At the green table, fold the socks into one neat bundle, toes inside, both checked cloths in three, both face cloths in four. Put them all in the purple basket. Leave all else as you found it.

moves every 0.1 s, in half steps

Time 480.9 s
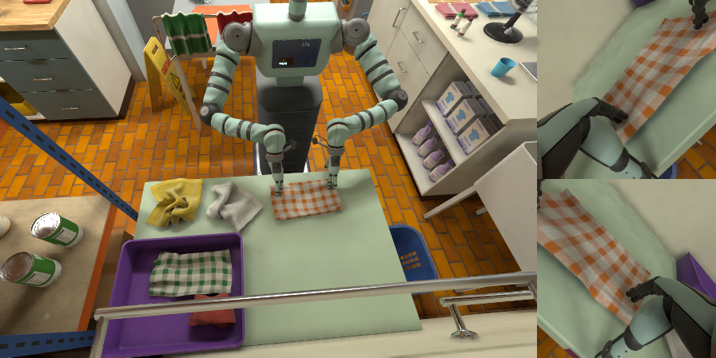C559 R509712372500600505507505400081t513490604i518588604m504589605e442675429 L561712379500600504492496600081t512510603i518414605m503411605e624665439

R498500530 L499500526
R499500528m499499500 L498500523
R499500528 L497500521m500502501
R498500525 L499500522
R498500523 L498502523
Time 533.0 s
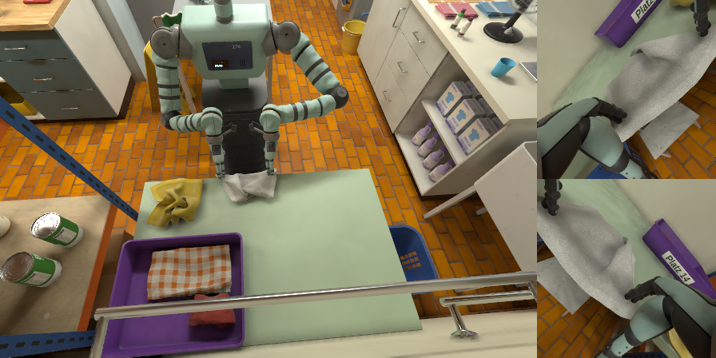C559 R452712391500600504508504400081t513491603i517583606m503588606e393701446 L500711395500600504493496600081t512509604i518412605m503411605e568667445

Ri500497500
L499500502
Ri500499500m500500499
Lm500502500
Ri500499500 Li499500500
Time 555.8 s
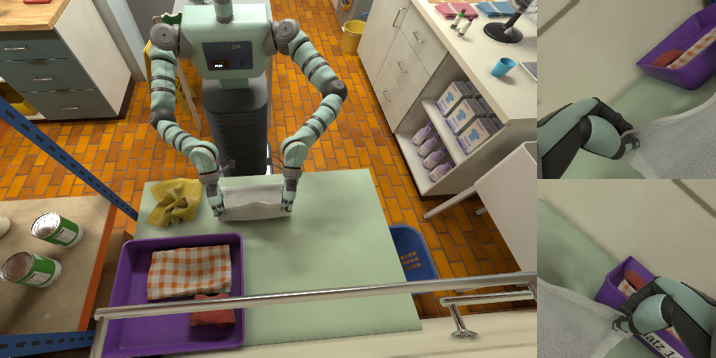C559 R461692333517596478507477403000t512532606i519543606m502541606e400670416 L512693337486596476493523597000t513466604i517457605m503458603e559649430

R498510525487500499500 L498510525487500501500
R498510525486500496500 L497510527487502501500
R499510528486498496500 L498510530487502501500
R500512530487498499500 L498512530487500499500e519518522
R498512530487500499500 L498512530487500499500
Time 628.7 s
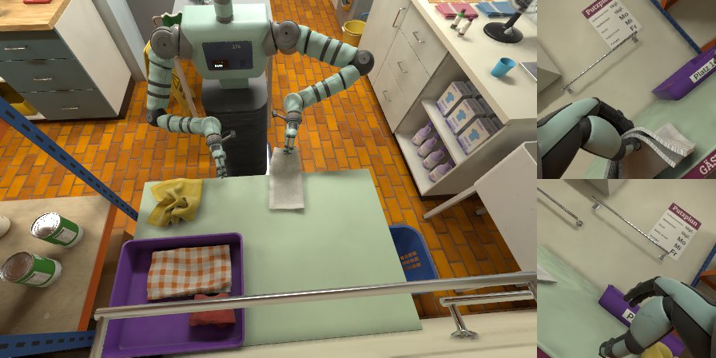C559 R458700376526571434506431428063t512501605i518577605m503577605e376698448 L517689394484579441496559580002t514468604i520454605m504453604e588642464

L504490482523502497500
L504492480523502497500
L503492479522504499500
L503494479522502499500
L503496479523502497500
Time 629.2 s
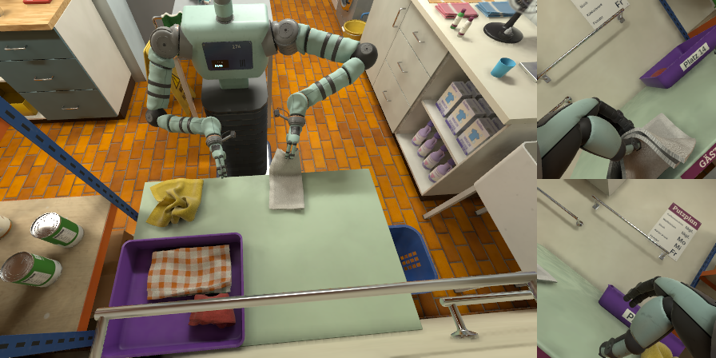C559 R458700376526571434506431428063t512501605i518577605m503577605e376698448 L518688388485590460499540591002t514469604i520455605m504454604e587634461

L502496477521502498500e489470480
L500498476520500500500i497517492
L498500475520500500500
L498502475520500500500
L501504474520500500500
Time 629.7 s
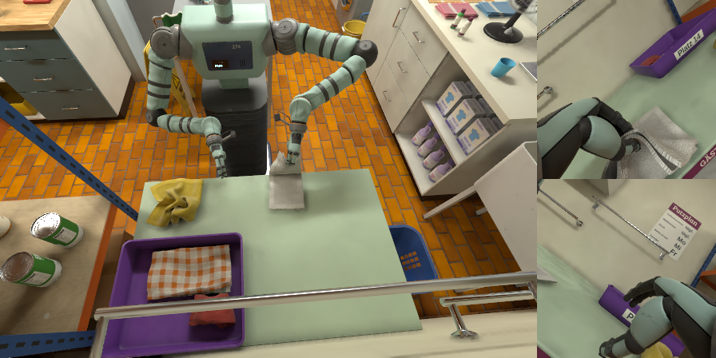C559 R458700376526571434506431428063t512501605i518577605m503577605e376698448 L518689381485596478500522598002t512469604i517455605m504454604e583628455

L499506473522500501500m500507497
L499506473520500500500
L499504473520500500500t504472486
L499506473520500500500
L499506473518500499500
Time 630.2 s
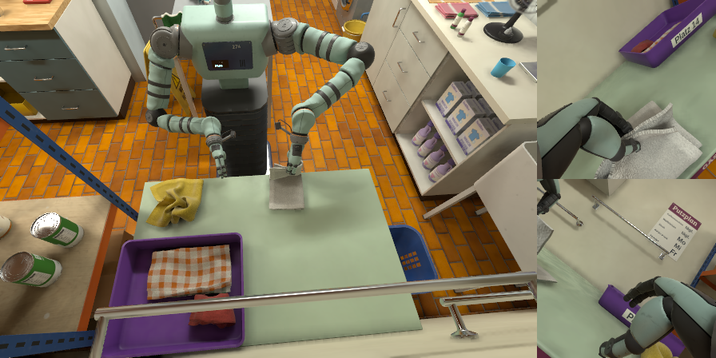C559 R458700376526571434506431428063t512501605i518577605m503577605e376698448 L518692374484599498500502600002t512469604i517455604m504454604e578625447

L499508473518500499500
L499510473518500499500
L500512471516500498500
L500512471516500498500
L500514471518500499500t504471486e466500468
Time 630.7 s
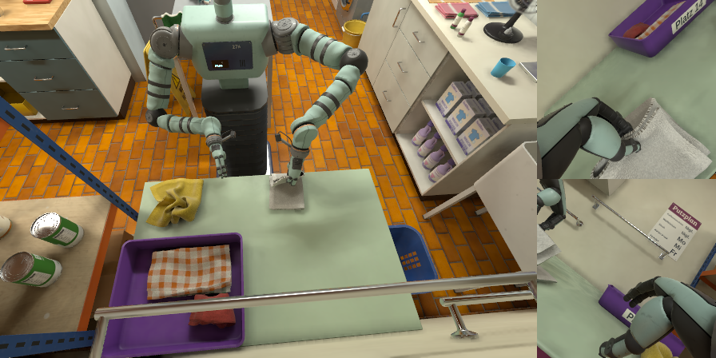C559 R458700376526571434506431428063t512501605i518577605m503577605e376698448 L518695366485598515500485599002t512470605i517456604m504455604e570625438

L499514473515500500500e469506471
L498506484509500500500i500517492m500507497e481508483
hold
hold
hold
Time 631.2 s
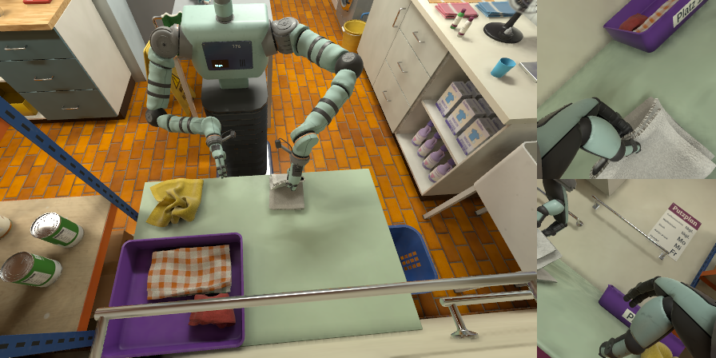C559 R458700376526571434506431428063t512501605i518577605m503577605e376698448 L518697363485597521500479598002t512470605i516456604m503455604e566626434

hold
hold
hold
hold
hold
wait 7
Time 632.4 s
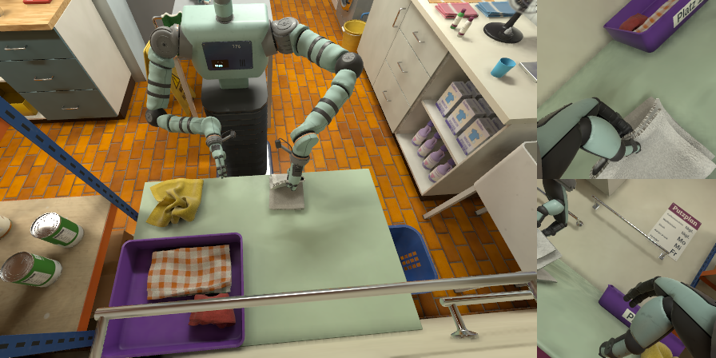C559 R458700376526571434506431428063t512501605i518577605m503577605e376698448 L518697363485597521500479598002t512470605i516456604m503455604e566626434

L500506491504500500500
L500514480511500500500
L499516478513500501500
L498514479511500500500
L497512481512500499500
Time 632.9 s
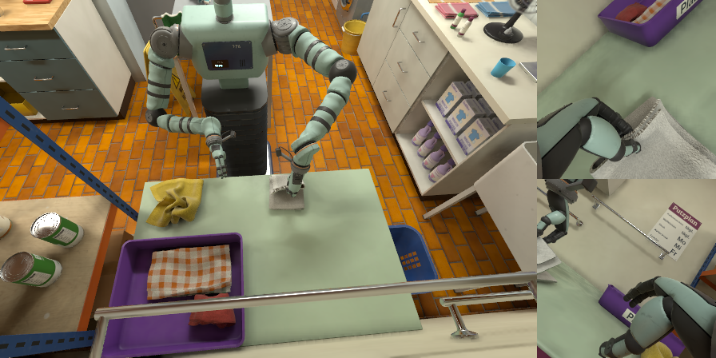C559 R458700376526571434506431428063t512501605i518577605m503577605e376698448 L518700358485594529500470595002t512470605i516457604m503455604e560630430

L498512484512500499500
L498512484509500500500i500516492
L498510484507500499500
L499510487507500499500t504469485
L500510489509500500500
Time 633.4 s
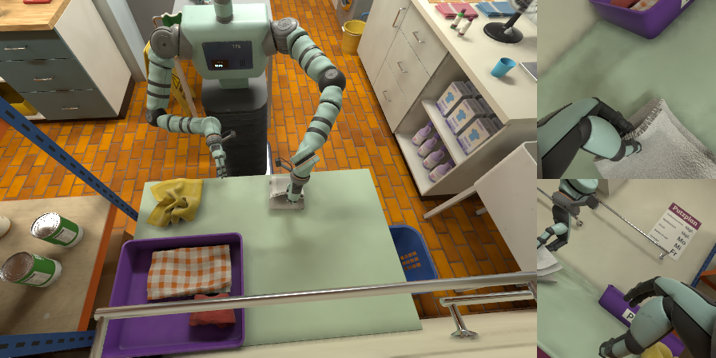C559 R458700376526571434506431428063t512501605i518577605m503577605e376698448 L518703354486591539500461592002t513471605i518457604m503455604e552635425

L500510489509500500500
L499508488506500501500
L498504495m501507497
Lt504469485
L501498503501500498500
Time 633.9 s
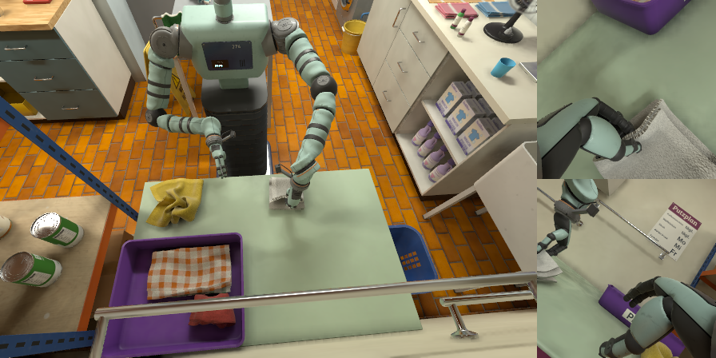C559 R458700376526571434505431428063t512501605i518577605m503577605e376698448 L518706352485589543500456590002t513471605i518457604m503456604e546638422

hold
hold
hold
hold
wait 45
L500502496
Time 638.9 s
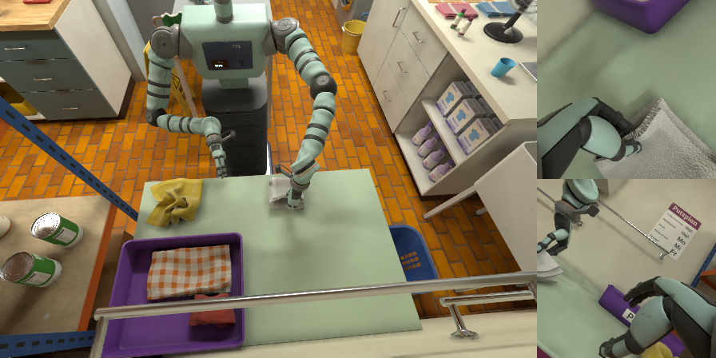C559 R458700376526571434506431428063t512501605i518577605m503577605e376698448 L518705351486589544500456590002t513471605i518457604m503456604e546638422

L498504490
L498502490
L500500491
L499500493t502476490i498511495m501504498
L500500496t501489496i499502499m501499500
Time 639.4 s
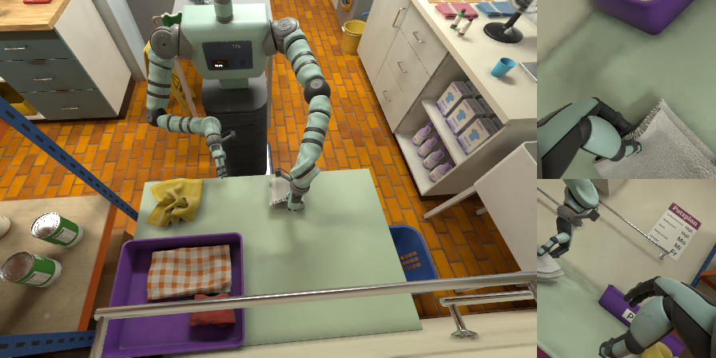C559 R458700376526571434506431428063t512501605i518577605m503577605e376698448 L517706348486589544500456590002t512471605i517457604m503455604e541641420

L500498496t500501499i500493501m500493501
L500498496t501499499i502494501m500496501
L500498496t501505500i501490501m500491501
L499498497t501503500i501494500m500496501
L499498497t500508500i500493500m500493500
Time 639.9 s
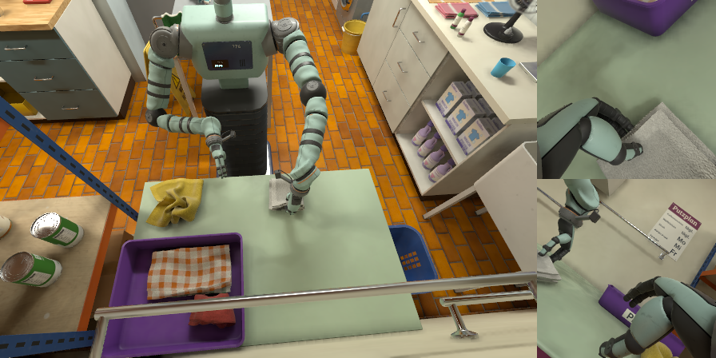C559 R458700376526571434505431428063t512501605i518577605m503577605e376698448 L517706347486589544500456590016t513474605i518446605m504446606e537642419

L499498497t500502500i500499500m500499500
L499498497t500506500i499495500m500494500
Lt500502500i500498500m500498500
L501498498t500507500i500493500m500493500
Lt500502500i500498500m500499500
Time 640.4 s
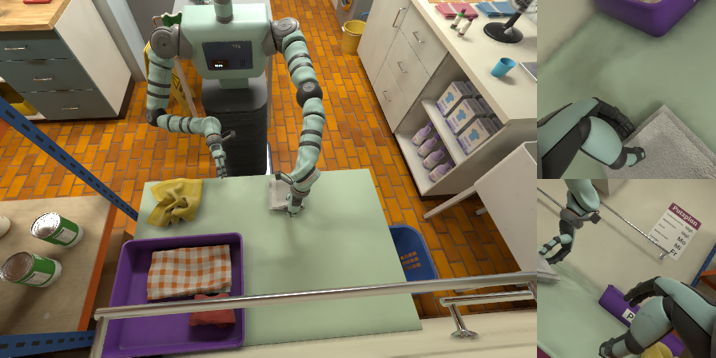C559 R458700376526571434506431428063t512501605i518577605m503577605e376698448 L518706346485589544500455590029t513481605i518440605m504440605e534643419

L498498499t500506500i500494500m500494500
L498496499t500502500i500499500m500499500
L500496500t500507500i500494500m500493500
L500498500497500501500t500502500i500499500m500499500
L500494500491500500500t500507500i500494500m500494500
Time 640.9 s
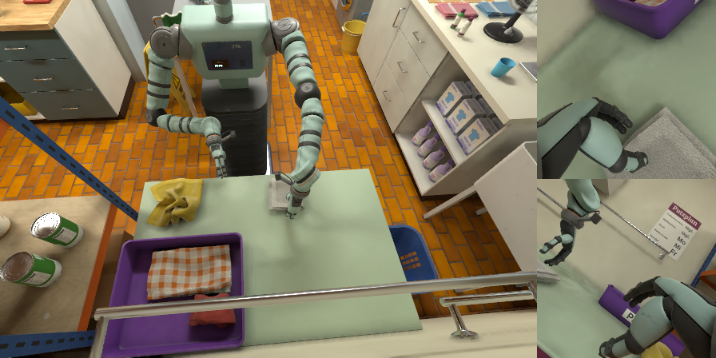C559 R458700376526571434505431428063t512501605i518577605m503577605e376698448 L517706345485589543500457590039t513486605i518435605m503435606e533643419

L501490503487500499500t500502500i500498500m500499500
L502486505487500501500t500507500i500493500m500493500
L501484503487500501500t500501500i500498500m500498500
L499482502485500500500t500506500i500494500m500493500e535474511
L500480504485500500500t500502500i500498500m500498500
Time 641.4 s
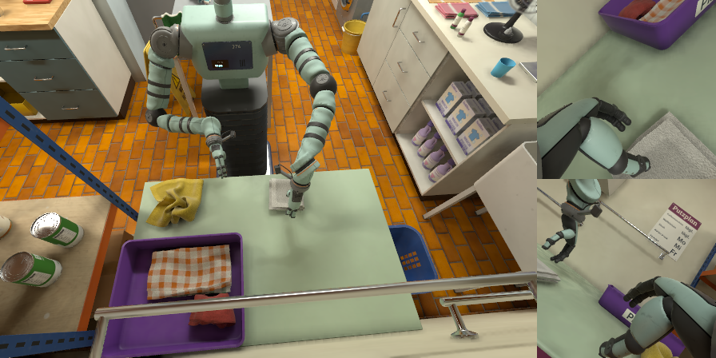C559 R458700376526571434506431428063t512501605i518577605m503577605e376698448 L517702344486594530500470595052t512493605i518428606m503428606e545637422

L500480509483498499500t500507500i500493500m500493500
L499478513481496498500t500503500i500498500m500498500
L499478522481496498500t500507500i500493500m500493500
L499476528480496496500t500503500i500497500m500497500
L499474532480496496500t500508500i500492500m500493500
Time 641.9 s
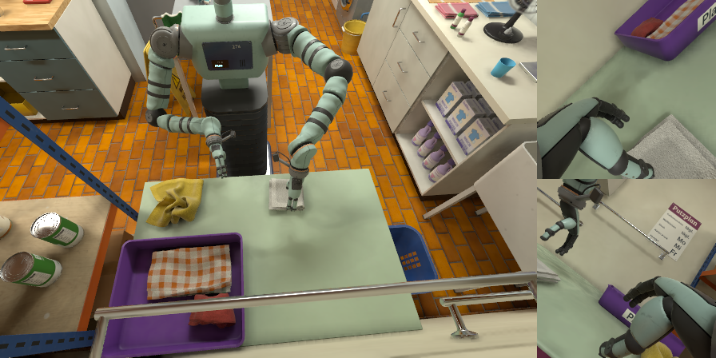C559 R458700376526571434506431428063t512501605i518577605m503577605e376698448 L517696349488599510496489599066t512500605i518421606m503421606e557627427

L499474537482496496500t500504500i500497500m500497500
L497472542482496496500t500506500i500494500m500494500
L497474542484496497500
L498482525489498500500
hold
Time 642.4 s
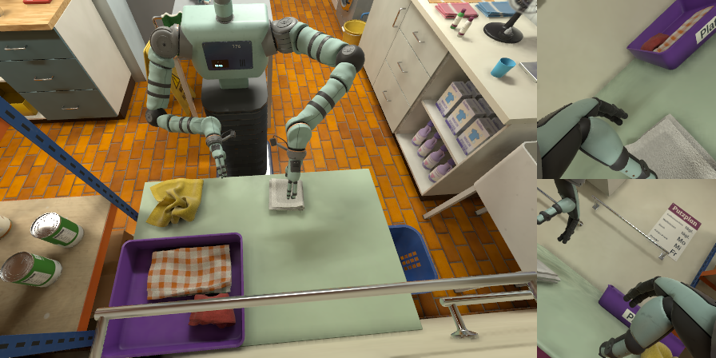C559 R458700376526571434506431428063t512501605i518577605m503577605e376698448 L517690357490599496493504600079t512506604i518414605m503415606e565620435

L499500502
hold
R495498502t500498500i500502500m500502500 L496498505t500501500m500499500
R475488502507496505500 L474496515502504496500
R453480501513490510500t500497500i500503500m500503500 L450494524504510495500t500501500i500499500e478484486
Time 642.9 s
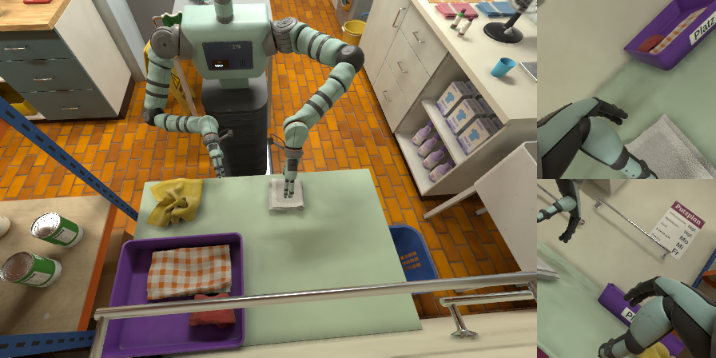C559 R454698376526574437509434426067t512500605i518579605m503579605e373697448 L513690359491600497496502600081t512507604i518414605m503414606e564620434

R443478501515488511500 L440492526505514493500
R441478500515488511500t500497500i500503500m500503500 L438494527505514493500t501501500m500499500
R442480498517488512500e433440483 L438496525504512495500
R444482499517488512500t500497500i500503500m500503500e435432484 L439496523504512495500t500502500i499499500m500498500
R444486499517488512500e438428492 L437496523504512495500
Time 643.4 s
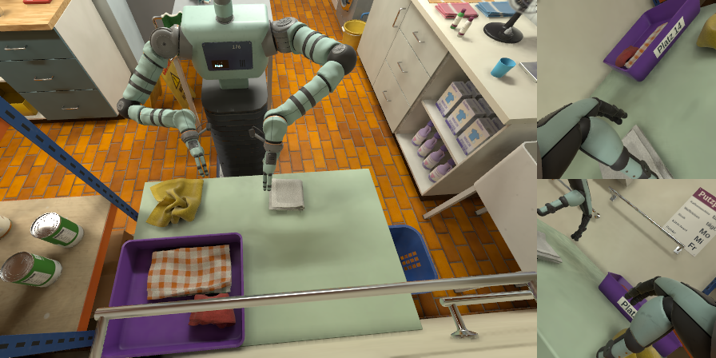C559 R439694376524584451524446419074t512496605i518583605m503582605e355682444 L498688365496600502507498600081t513508604i518413605m503413606e557616429

R442488498517490512500t501497500i500502500m500503500e443426496 L438498521504512495500
R442490498515490511500i500502500e445424500 L436498520504514495500
R442494498517488512500t500498500m500502500 L435498517504514495500
R440498497517488512500 L433500514502512496500
R437500498517490512500t500499500i500501500m500502500 L429502512501514498500
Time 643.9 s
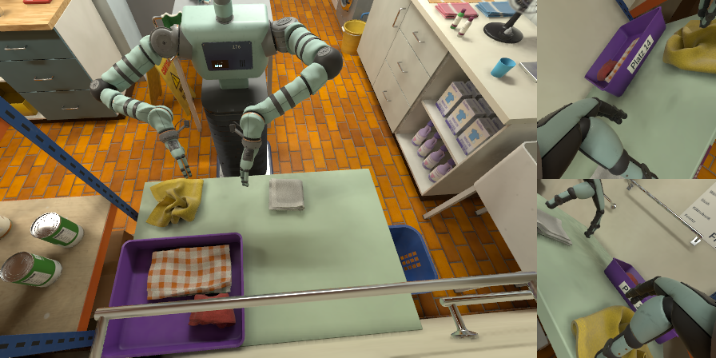C559 R423692376519592467538462416080t513493604i518586605m503585605e340661445 L480688370501600505519495598081t513509603i517413605m503412606e545615424

R431500498517490512500 L424506512500514500500
R427502496517490512500 L420508513499514502500
R427504496517490512500 L418512512499514502500
R426506498517490512500t500499500m500501500 L419514510500514500500
R429508497517490512500 L422514509499514502500e436516487
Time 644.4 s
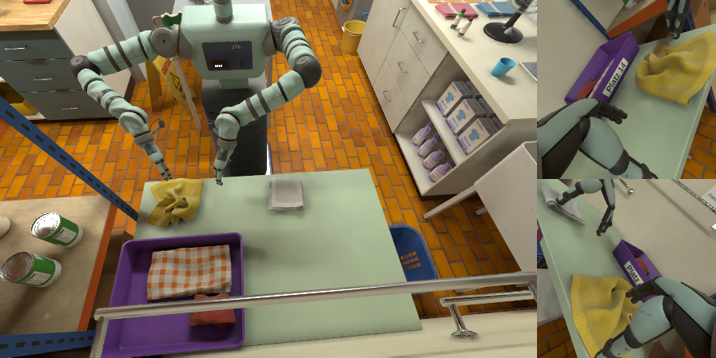C559 R400694375509598485550482415081t513492604i518587605m503587605e332642451 L455692373503600506533494594081t513509603i517413605m503412606e529619418

R435510498517490512500i500501500 L424516508499516502500
R443510496517490512500 L430518506497516501500
R451510498517490512500t500499500m500501500 L436520507497514501500
R463512499517490512500 L449520506499514502500
R477512498517490512500 L459520504499514502500
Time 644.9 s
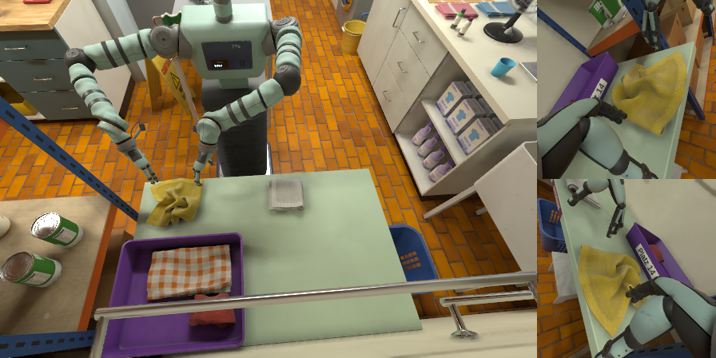C559 R386698375500600501559501420081t513490604i518587605m503588605e332635452 L437697374503600505546494588081t513509603i517413605m503412606e514626417

R487516499509492509500 L468522503499510502500
R492522499503496503500 L475526502
R494528499500498500500 L479530502498502499500
R496532498500498500500 L481530503498504499500
R497530497500496500500 L486528502
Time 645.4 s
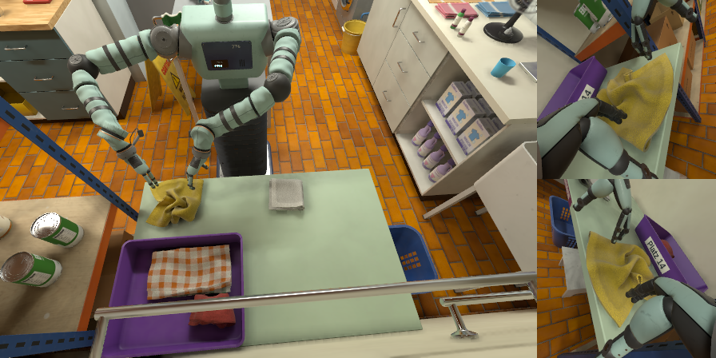C559 R383705374497600504563505422081t513490604i518587605m503588605e333639449 L430705374504600505551494586081t513509603i517413605m503412606e507633417

R499526497 L493524501499502502500
R502520501 L499520502
R501516503 L501516503
R501514503 L501512503
R502512501 L501512503
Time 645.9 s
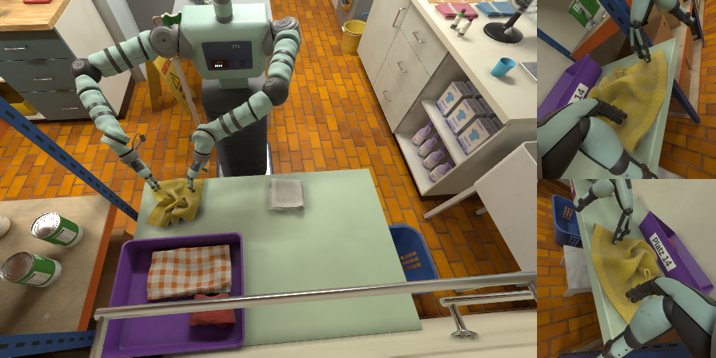C559 R383711374497600504563505423081t513490604i518587605m503588605e333643449 L430710374503600505551494586081t513509603i517413605m503412606e505637418

R502510501 L502510501
R502508501 L504506502
Lm500499499
R501500503
Ri500502499
hold
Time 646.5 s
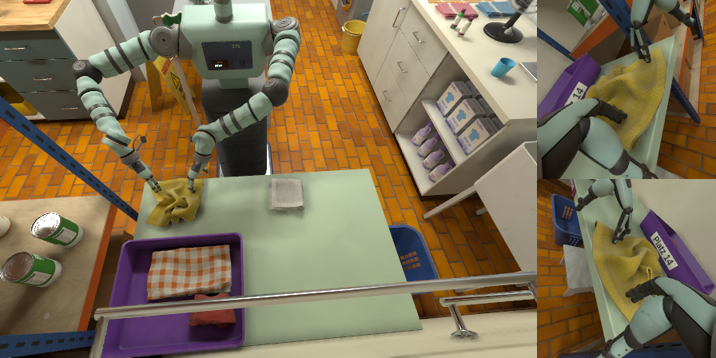C559 R383712374498600504563504423081t513491604i518586605m503588605e334644448 L430712374503600504551495586081t513509603i517413605m503411605e505639418

Rm501500500
hold
R504502502i500504499 L504500502
R510502502 L508502501
R514500504500502500500i500505498 L514502504m500500501e508492497
R520500504m500501500 L520500504
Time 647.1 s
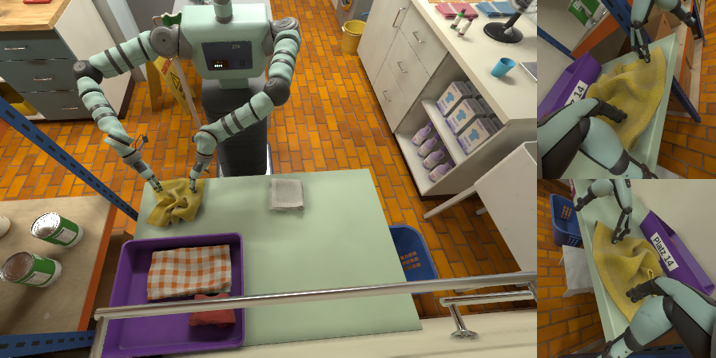C559 R385713374498600503563504422081t513491604i518588605m504588605e334644448 L432712375503600504551495586081t513509603i517413605m504410605e506638417

R526500505501504503500 L525500507m500501501
R532500507 L534500506m500502501
R538502508500502500500 L538500508
R542502510500502500500 L540500509m500503500
R540500509500502500500 L540502509m500503500
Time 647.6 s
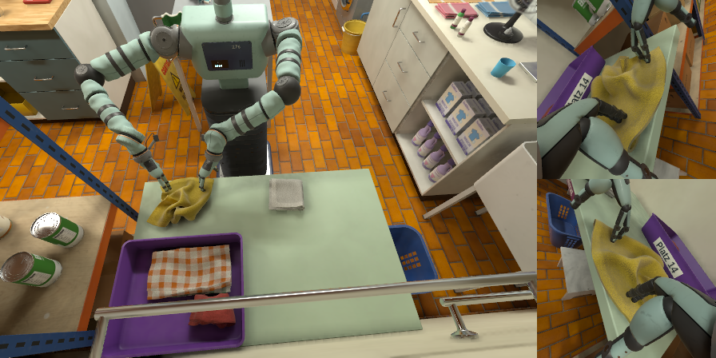C559 R394713375497600503560504420081t513491604i517588605m503589605e336646445 L441712376503600504551495586081t512509603i517413605m504411605e515636416

R540500509502504501500i501503499 L542502510
R542500510 L542500510
R540500509500502500500i501503499m501499501 L537500510m499502501
R537502510500502500500 L535502509
R533502510500504500500i500499500 L533502510
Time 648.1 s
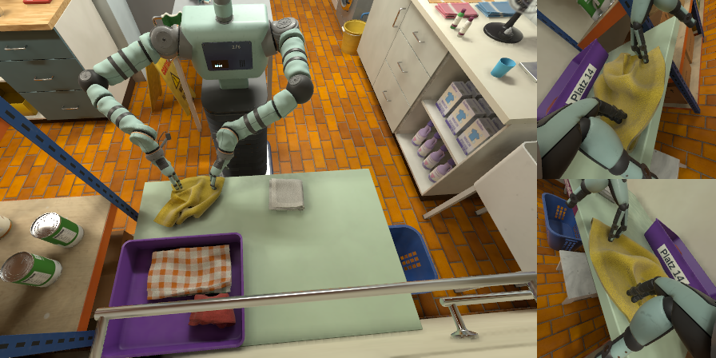C559 R405712377497600503558504418081t513490604i518591604m503589605e338649442 L451712378502600504551495586081t512509603i517413605m504411605e525634417

R531502509500504500500 L530500511
R528500510502504501500i499498501m501499500 L528502510503498499500
R529500513502506501500 L528502510
R529502513502506501500 L527502512501498498500m499501500e520490504
R527502512500504500500 L528502515
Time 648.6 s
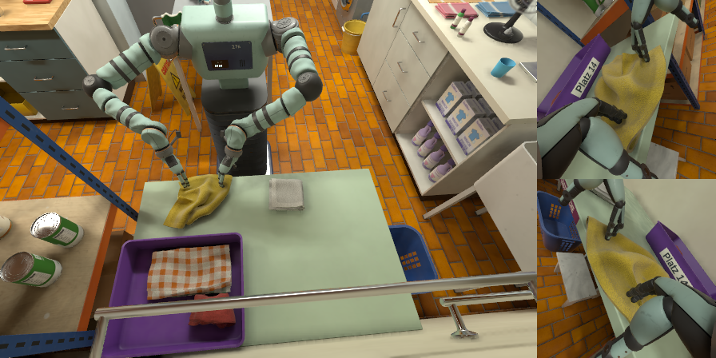C559 R413712380497600504553504416081t513490604i517588604m504588605e341652439 L459712381503600504550495586081t512509603i517413605m503411605e532633418

R529502513500504500500 L527502514
R528500515502506501500 L527502514502498501500
R528500515i501500500 L526502516
R526502516502504501500 L525500518503498499500
R526502516500506500500m500501500 L525500518m501502500
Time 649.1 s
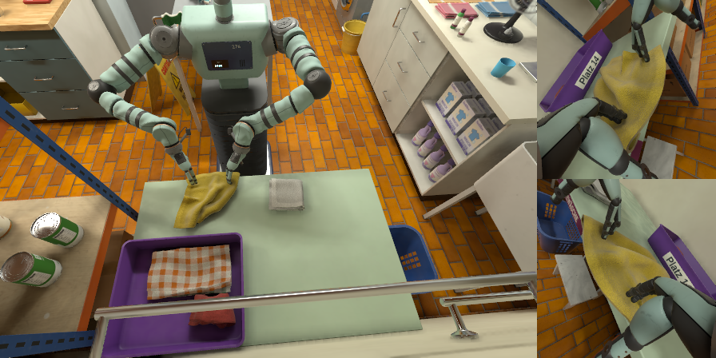C559 R420712384498600504549504413081t513490604i518588605m504588605e344655437 L466712385503600504549495587081t512509603i517413605m503411605e539632419

R524502515500504500500 L521502516501498498500
R515502511 L513502510m501502501
hold
Ri499500500m500499500
hold
R501500503502502501500
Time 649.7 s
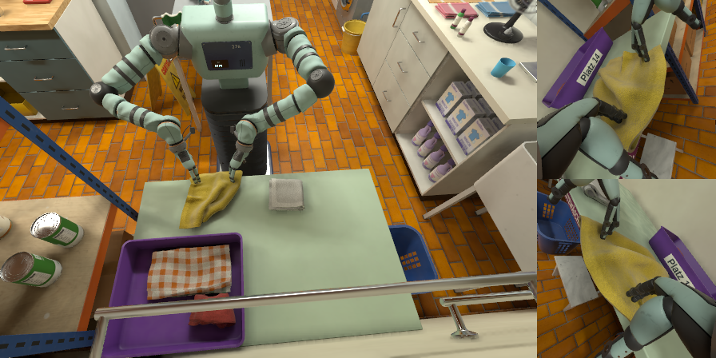C559 R423713385498600504548504412081t513490604i518589604m504590605e346657436 L468712386503600504548495587081t512509603i517413605m504411605e542632420

R503500508502512501500 L500502509502498501500
R506502516500520500500 L500502515502496501500
R508500517500522500500m500498501 L499502517500496500500m499503500
R509500515500524500500e510506491 L497502516500496500500
R506502511500524500500i501499500 L497502512503496499500
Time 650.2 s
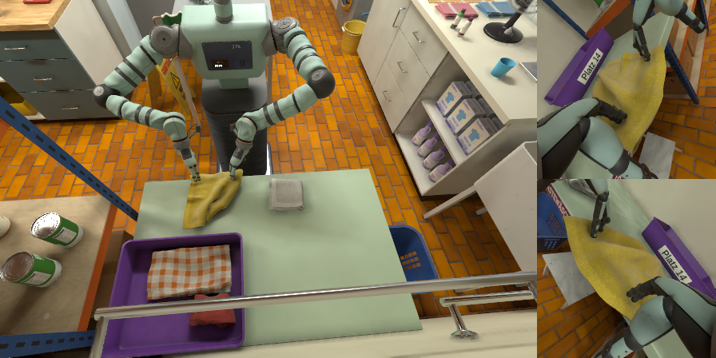C559 R424712388499600504532504405081t513490604i517589604m504589605e348659435 L468712389502600504546496589081t512509603i517413605m503412605e543632421

R507502510500522500500 L499500508503496499500m500502501
R507504510491518496500 L498498505
R505508509482514492500i500501500m500498501 L498494504500498500500
R504510506478512490500 L497490501
R504512506475512491500 L497486501m501501500
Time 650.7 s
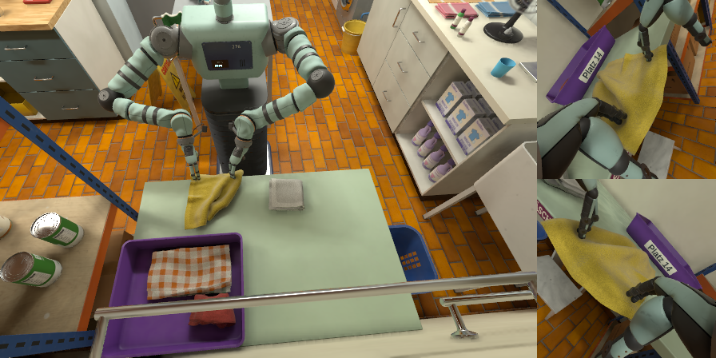C559 R426714389504600492516492402081t513490604i518589604m504589606e349665437 L467710390502600505544495590081t512509603i517413605m503413606e542631420

R504514506475512491500m499498500 L497486501m501499500
R502512505475510491500m500499500 L498490499
R502510505479506493500i500499500m500498500 L497498501490492507500m500498499
R500510504485502495500m500500499 L496502505481484513500
R500508504486498496500t500505501i500497501m500498500 L493504506479482517500
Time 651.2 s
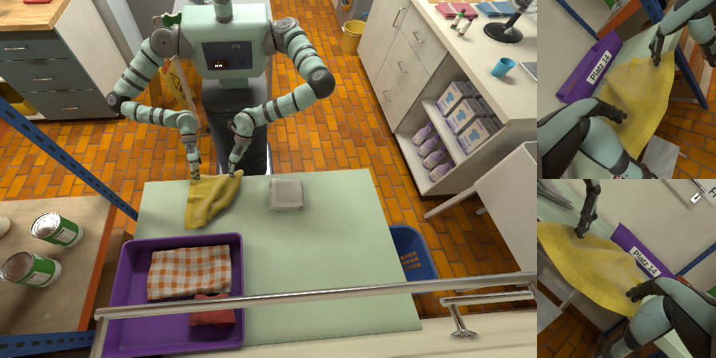C559 R426716390510595472507471405081t513490604i518588605m504589605e348674444 L466709390497600498538503592081t512509603i517413605m504412605e543633421

R501506503487498499500t499500500i500499501m500499500 L490508507478482519500
R499506502487500499500t500499500i500500501m500498500 L490510507477482518500
R499506502486500498500t500498500m500497501 L488512508477482518500
R499506502486500498500 L486514507477482518500e494560508
R500506500488498497500t500501500 L486512507477482518500
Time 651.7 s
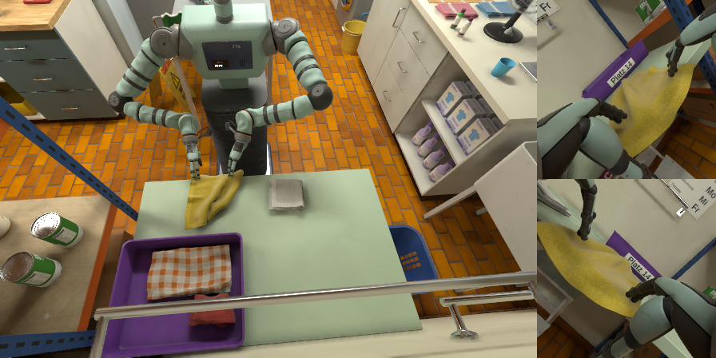C559 R426718389512591459507459409081t513491604i518587605m504588605e348677448 L463711390482595475518528594081t512509603i517414605m504411605e544649423

R500506500488498497500m500497500e498504505 L488512508477482516500
R499506502486500498500i500499500 L488514508477482516500
R500506500486500498500m500497500 L489514506477482518500
R502504501486500496500t500502501i500498501m500497500 L491512505476484515500t500499501i500499500m500501501
R499504502484498497500t500504501i500495501m500498500 L494510504475492511500e491554525
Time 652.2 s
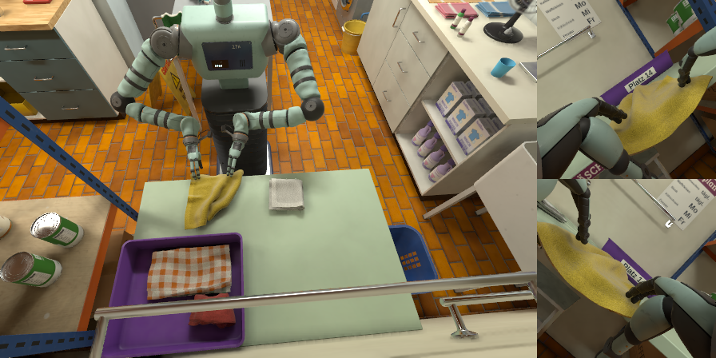C559 R427719389515584448506447415081t513492604i518586605m504586605e348680450 L459714391474584452496549587081t512509603i517413605m504411605e541667428

R500506500479498497500t500501500i500497500m500497500 L495510502473500506500t500498501i500501500m500502500e498544525
R501506498476498496500t500502500i500497500 L497512501472504503500m500502500e500540524
R501506498476498496500t500507502i500495501m500496501 L497512501472506503500t500498501i500502501e502538525
R500506496476498494500t500502500i500498500m500499500 L496510498474506504500t500497501i500503501e502538525
R500504496476498494500t500505501i500496501m500498500 L497510497474504504500t500493502i500506501m500502500e498532523
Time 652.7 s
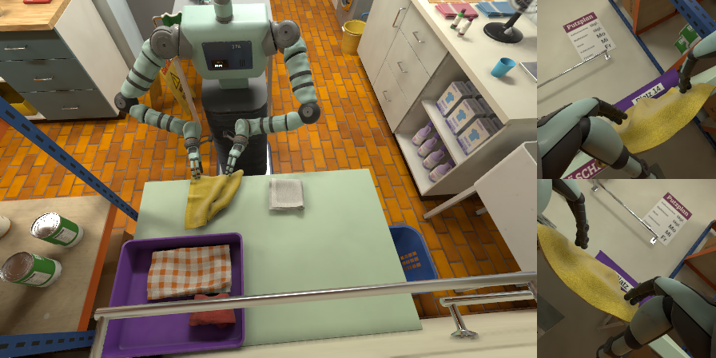C559 R427720387519571432505430429070t513498606i518580606m504582605e349684454 L458716390469568434496569573080t513507604i517415606m504414605e541679435

R502504496477498497500t500498500i500502500m500500499 L499510497474504504500t500499500i501500500m500500499e495526517
R502504496476498496500t500505500i500497500m500497500 L499508497472506503500t500494501i500502500m500502500e493522516
R499502497476496496500t500498499i500501499 L497508497473506501500t500502499i500499499m500502500e492520514
R499500497476496496500t500500499i500498499m500494500 L499506497474504499500t500499500i500501500e489520515
R499502497475498498500t500500499i500497499 L499506497474502499500t500490501i500506501m500505500
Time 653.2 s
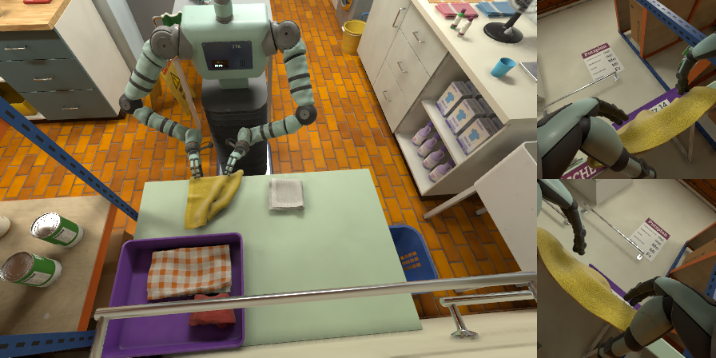C559 R427721385523552418504415447067t513499605i518579605m504579605e351687456 L457718388465549420497585553073t513503605i517418606m504416605e539685439

R501502498473498497500t500502499i500495500m500495500 L499506497474504499500t500498500i500503500
R501500498474496495500t500504499i500496500m500496500 L499504497474504499500t500499499m500504500
R500500496475496498500t500504500i500495500m500495500 L499504497474504499500t500502499i500500499m500504500
R500500496475498498500t500506500 L500504496474504499500t500500499i500501499
R499498497476498496500t500507500i500496500m500498500e518512493 L500504496476502500500t500496500i500503500
